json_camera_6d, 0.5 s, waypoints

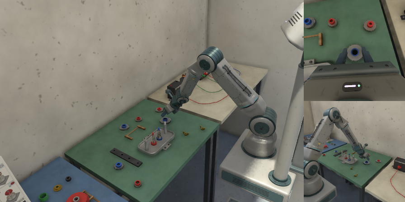R 89 80 1652, -40 49 78, 67 -42 61, 46. Base. Camera 970, -7 -86 -50
{"arm": {"position": [0.089, 0.080, 1.652], "rotation": [-0.619, -0.768, 0.160, 0.675, -0.417, 0.609], "gripper": 0.046}, "base": [0.000, 0.000, 0.000]}

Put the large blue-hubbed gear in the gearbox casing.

{"arm": {"position": [0.086, 0.111, 1.675], "rotation": [-0.627, -0.764, 0.154, 0.665, -0.421, 0.617], "gripper": 0.046}, "base": [0.000, 0.000, 0.000]}
